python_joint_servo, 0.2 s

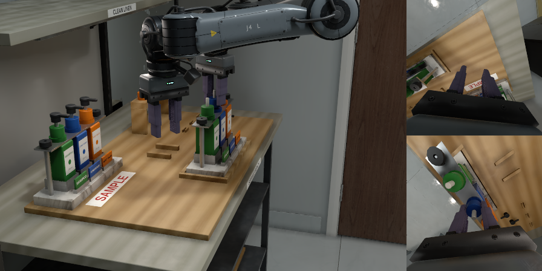R joints -8 5 -58 97 69 -86 102, 237 -27 188, 0 0 -100, 92 -40 0, 32. L joints -23 -5 19 111 -59 -86 2, 262 273 201, 0 0 -100, 62 79 0, 37. Torso joints 787. Base. Camera -142 1289 580, 28 -90 -34, -95 -30 0
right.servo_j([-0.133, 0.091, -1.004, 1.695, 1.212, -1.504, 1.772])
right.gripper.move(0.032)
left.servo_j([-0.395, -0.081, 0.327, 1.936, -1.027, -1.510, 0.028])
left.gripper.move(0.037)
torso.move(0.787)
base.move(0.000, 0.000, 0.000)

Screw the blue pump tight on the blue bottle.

right.servo_j([-0.133, 0.090, -1.003, 1.695, 1.217, -1.504, 2.211])
right.gripper.move(0.024)
left.servo_j([-0.395, -0.082, 0.328, 1.937, -1.028, -1.511, 0.027])
